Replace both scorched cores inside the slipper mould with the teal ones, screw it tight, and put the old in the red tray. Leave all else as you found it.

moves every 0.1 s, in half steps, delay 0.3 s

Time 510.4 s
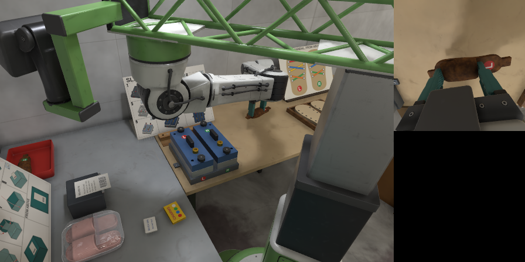C536 R573665518500600500580499560071e559590435

R381458469499482502500e507476488
R378468470499480502500e503482495
R377476469500480500500e498484508
R375484468500480500500e494494515
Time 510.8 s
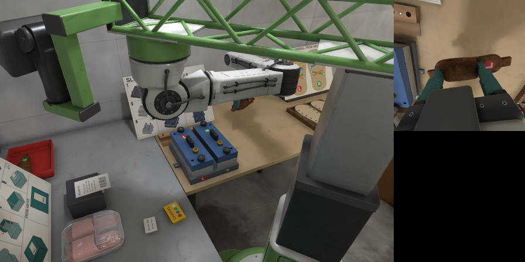C536 R551651512500600501570499571071e564581428

R373488467499480502500e488500523
R372492468499482502500e484500535
R374496469499482502500e480498542
R375498468499480502500
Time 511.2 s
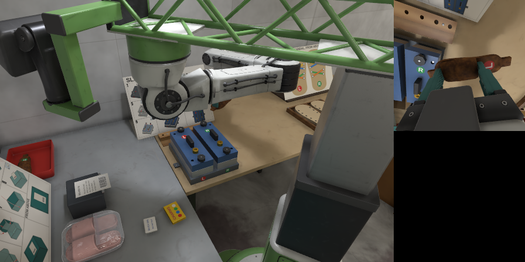C536 R524647506501600501559499581071e564578429

R376494466500480500500
R374498465500482500500
R375500463500482500500
R377498464500480500500
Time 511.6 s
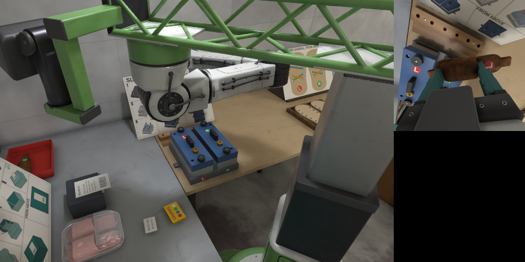C536 R497646499500600500547500588071e560579438

R378498463499480502500e435506571
R376498462499480502500e424502573
R378498463502482501500e415502573
R377498460502482501500
